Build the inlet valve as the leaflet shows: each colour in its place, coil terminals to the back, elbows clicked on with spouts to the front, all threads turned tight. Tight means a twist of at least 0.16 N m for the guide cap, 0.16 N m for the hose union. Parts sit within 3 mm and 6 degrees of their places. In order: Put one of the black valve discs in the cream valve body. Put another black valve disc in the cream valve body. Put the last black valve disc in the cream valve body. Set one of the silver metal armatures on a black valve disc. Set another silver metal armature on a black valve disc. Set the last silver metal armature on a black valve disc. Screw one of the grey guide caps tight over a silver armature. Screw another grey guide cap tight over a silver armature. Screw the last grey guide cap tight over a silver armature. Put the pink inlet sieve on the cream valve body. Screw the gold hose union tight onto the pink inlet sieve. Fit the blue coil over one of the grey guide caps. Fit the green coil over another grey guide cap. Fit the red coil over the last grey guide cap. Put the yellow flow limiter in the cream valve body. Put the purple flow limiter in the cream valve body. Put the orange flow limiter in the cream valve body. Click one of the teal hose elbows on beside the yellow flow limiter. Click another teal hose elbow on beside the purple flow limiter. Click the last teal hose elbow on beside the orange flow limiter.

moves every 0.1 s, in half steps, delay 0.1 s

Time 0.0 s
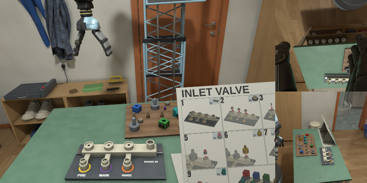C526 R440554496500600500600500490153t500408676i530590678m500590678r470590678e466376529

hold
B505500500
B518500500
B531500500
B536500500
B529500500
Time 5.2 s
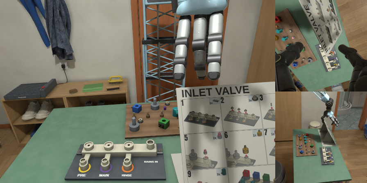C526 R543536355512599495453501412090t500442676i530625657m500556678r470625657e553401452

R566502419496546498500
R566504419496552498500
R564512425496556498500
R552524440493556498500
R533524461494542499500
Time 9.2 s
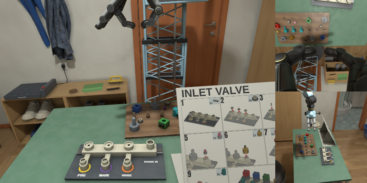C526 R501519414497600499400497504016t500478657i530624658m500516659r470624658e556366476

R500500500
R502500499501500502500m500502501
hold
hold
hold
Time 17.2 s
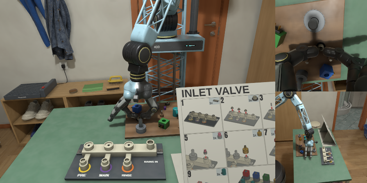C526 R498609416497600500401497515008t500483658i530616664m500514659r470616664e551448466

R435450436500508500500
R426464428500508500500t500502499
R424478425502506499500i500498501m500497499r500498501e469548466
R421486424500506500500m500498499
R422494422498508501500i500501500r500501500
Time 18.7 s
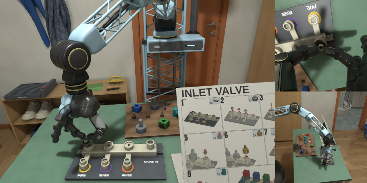C526 R454600373497600501405497532008t500483658i530602673m500514660r470602673e525481450

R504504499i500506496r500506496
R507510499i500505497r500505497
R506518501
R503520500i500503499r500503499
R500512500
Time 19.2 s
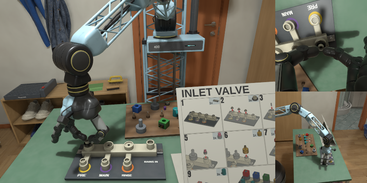C526 R455602372497600501405497532008t500483658i530609669m500514660r470609669e526481450

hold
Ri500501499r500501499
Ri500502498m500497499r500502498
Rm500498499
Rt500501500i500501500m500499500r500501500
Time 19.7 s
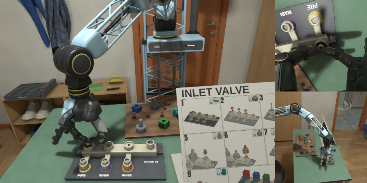C526 R455604373497600501405497532008t500483658i530611668m500514660r470611668e526482449

Rt500499500i500499501m500501500r500499501
hold
R500502500t500498500i500497502r500497502
Rt500498500i500504497m500502500r500504497
Rt500497500i500505496m500504500r500505496
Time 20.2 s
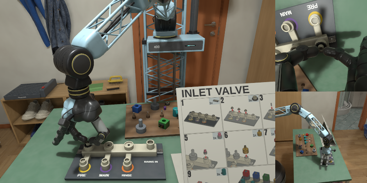C526 R455604372497600501405497532010t500482658i530607671m500515660r470607671e526482449

hold
Ri500509493m500502500r500509493
Ri500509494r500509494
R501496502i500517487r500517487
R509482508i500513489r500513489
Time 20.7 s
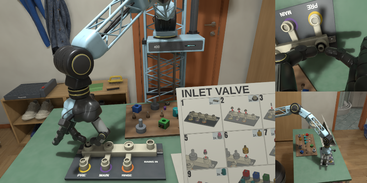C526 R455604372497600501405497532016t500480658i530610669m500518660r470610669e526482449

R520468520i500509492r500509492
R542470541
R563482562i500503497r500503497
R574490572i500503497r500503497e566428527
R576490575e565434528
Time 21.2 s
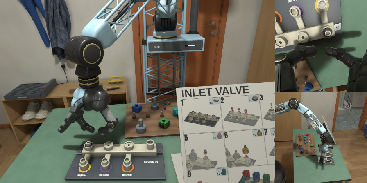C526 R464599381497600501405497532016t500480658i530620661m500518660r470620661e534470453

R576494575i500503497r500503497e560438532
R576496575i500503497r500503497
R576496575i500503497r500503497
R576496575i500503497r500503497
R576498575i500504496r500504496
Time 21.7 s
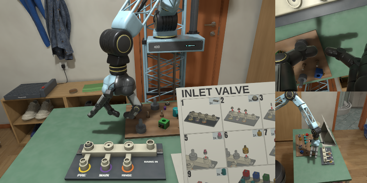C526 R484597401497600500405497532016t500479658i530617664m500518660r470617664e549452463

R575498574i500505496r500505496
R575498574i500506495r500506495
R573500575
R573500575i500505496r500505496
R575500574i500505496r500505496
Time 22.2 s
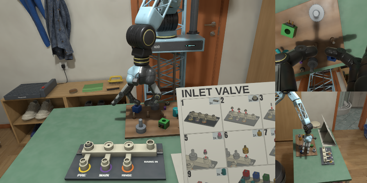C526 R504596422497600500405497532016t500479658i530618663m500518660r470618663e560439474

R576502575i500505496r500505496
R576504575i500504496r500504496
R575506574e537474537
R571508569i500503497r500503497
R558512559i500503497r500505496
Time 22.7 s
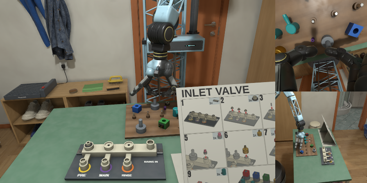C526 R525597442497600500405497532016t500479658i530621660m500518660r470621660e569429486

R543512543
R523508523r500503497
R509504508i500503497
hold
Ri500503497
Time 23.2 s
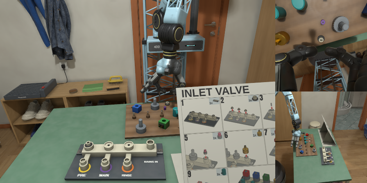C526 R535599452497600501405497532016t500479658i530620661m500518660r470625657e572427490

R499502498
R495518496i500503497
R492536496i500503497
R495548496i500503497
R498550497i500503497
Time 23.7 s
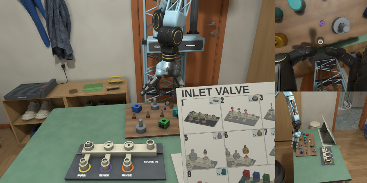C526 R534604451497600501405497532016t500479658i530618663m500518660r470625657e570429486

R499542498
R498528501
R500512503i500506495
Ri500506495
R500500500
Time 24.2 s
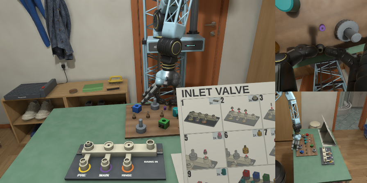C526 R533613451497600501405497532016t500479658i530616665m500518660r470625657e565435479

Ri500505496
Rt500502500i500507494m500498500
Rt500505500m500495500
Rm500495500
R501500502t500504500m500495500
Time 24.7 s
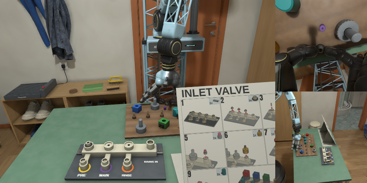C526 R533613451497600501405497532013t500481658i530623658m500517660r470625657e564435479

Rt500499499m500499499
Rt500501498i500498502m500496497r500496503
R499498498i500493506m500495497r500493506
R498480497t500503499i500491508r500493506
R495460494i500491507r500492506
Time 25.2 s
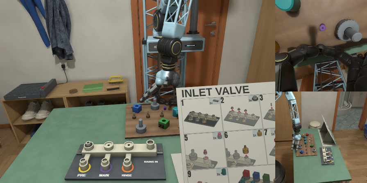C526 R533613451497600501405497532008t500483657i530623659m500513659r470622659e565435479

R483444478500504500500i500493505r500492506
R465438459500508500500i500495503r500492506
R453446440500510500500t500503499m500496499r500492505
R445458429501510502500i500503498r500492505
R439470421503510500500r500493504
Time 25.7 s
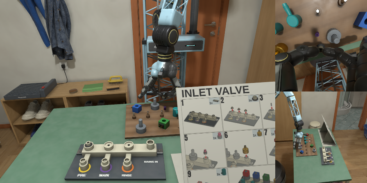C526 R527599443497600501407497537007t500483658i530606671m500513659r470610668e570430485

R438478419500510500500r500493504
R436486421500508500500
R436490421500508500500
R436496418498508501500
R436498418498506501500e476548453
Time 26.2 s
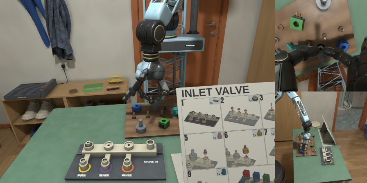C526 R510593421497600502411497545007t500483658i530609669m500513660r470601673e567438476

R435498419497506500500e473550452
R436502418497508500500e467552455
R436506421498508501500
R436508421498508501500
R438508419497508500500
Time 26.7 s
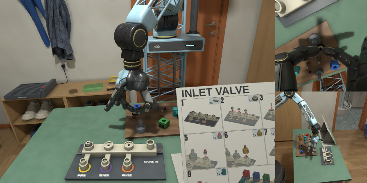C526 R493594399497600503414496551007t500483658i530609669m500513660r470601674e559453463

R435510419497510500500
R436514421498510501500
R441518424498510501500
R452520438497510500500
R464520457497510500500
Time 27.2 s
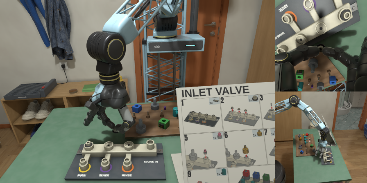C526 R476597377497600503419496558007t500483658i530609669m500513660r470601674e546472452

R482512476497506500500
hold
hold
R501500502
R500502500
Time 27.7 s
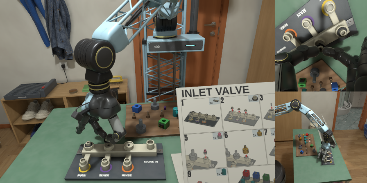C526 R472600371498600503422497562007t500483658i530609669m500513660r470601674e540479449

R502508499
R503516498
R500522497
R500520500
R501512502
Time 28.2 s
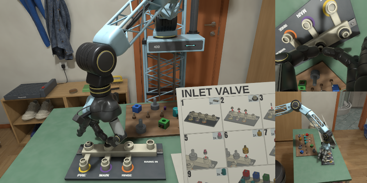C526 R472603371498600502421497562007t500483658i530609669m500513660r470601674e540481448

hold
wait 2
Rt500502499i500501499m500498499
Rt500501500i500501500m500499500
Rt500499500m500501500
Ri500501499
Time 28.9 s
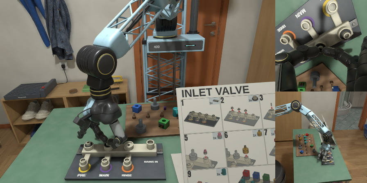C526 R472604371498600502421497562007t500483658i530608670m500513660r470601674e540481448

Rt500498500m500502500
R500502500t500498500i500498502m500502500
Rt500496500m500504500
Ri500499501
Rt500498500i500506496r500508496
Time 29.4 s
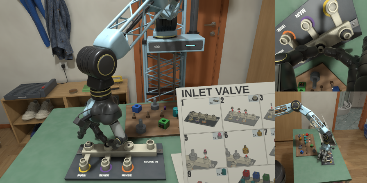C526 R472605371498600502421497562013t500480658i530608670m500517660r470601674e540481448

Ri500510493r500515490
R504490502500496500500i500507494r500516489
R514474505500486500500i500506495r500514489
R537468515500464500500i500505496r500510492
R566474527500436500500i500507494r500507495e542438525
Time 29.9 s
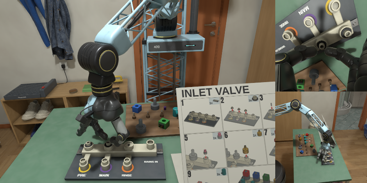C526 R474601372497600502417497555016t500479658i530613667m500518660r470618662e541479449

R585482535500422500500i500506495
R595488538500426500500i500505496r500502499
R595492541500436500500
R597494541501442502500i500505496
R596494539501446502500i500505496r500501499
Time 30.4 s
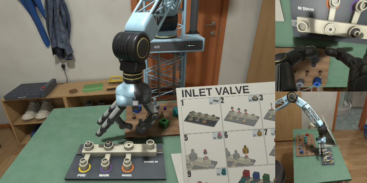C526 R498598382497600499400497493016t500479658i530619662m500518660r470624658e552461457

R596494539500448500500i500505495
R596496539502448499500i500504496
R596496539502450499500i500504496
R598498538502450499500i500503497
R595498541500448500500
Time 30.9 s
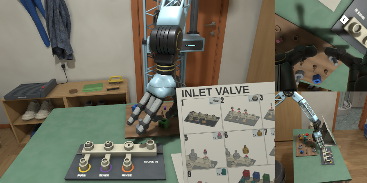C526 R524597392497600497416496446016t500479658i530621660m500518660r470623658e560447468

R596500539500446500500
R596502539502442499500i500503497
R596504539502438499500
R593504539500430500500i500503497e518478524
R583508535500426500500i500503497e511484517
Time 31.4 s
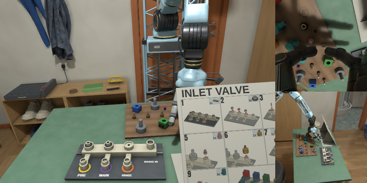C526 R550597403499600496457496410016t500479658i530619662m500518660r470623658e566438476

R566512527500428500500i500506495e493492508
R541512517502446499500
R518504507502474499500i500508493
Ri500503497
hold
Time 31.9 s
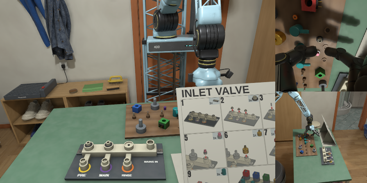C526 R563599408500600496503496400016t500479658i530625657m500518660r470623658e566436478

hold
hold
R500520500
R500540500
R500554500
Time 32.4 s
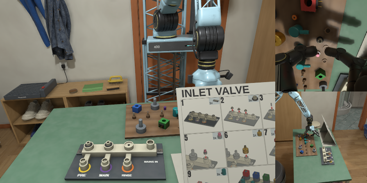C526 R562602408500600497502497400016t500479658i530624657m500518660r470623658e566437477

R500552500
R501542502
R500528500
R500514500
hold
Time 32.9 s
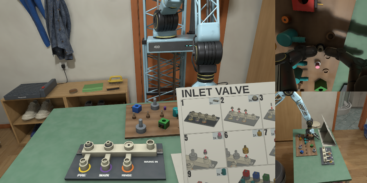C526 R563613408500600497502497400016t500479658i530624657m500518660r470623658e566444471

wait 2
Rt500504500m500497500
Rt500505500m500495500
Rt500505500
Rt500504500m500495500
Rt500500499m500498499r500501499
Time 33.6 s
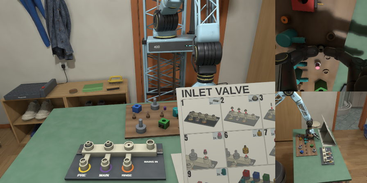C526 R563613408501600497502497400009t500483658i530624657m500515660r470623658e566444470

Rt500501498i500494505m500496497r500498502
R496490498i500493506r500494505
R492472496t500503499i500492506m500495498r500492506
R475454487i500492506m500496499r500493506
R449448474i500492506r500496503
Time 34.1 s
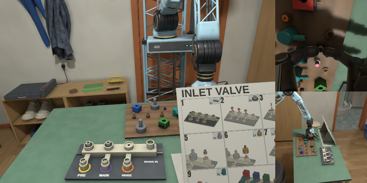C526 R562611407500600497502497400007t500483657i530618662m500513659r470616664e565443472

R425452462i500492505
R413458456i500492505r500499501
R410464453t500503498i500492505m500496498r500498501
R409472451i500493504r500499501
R406478451
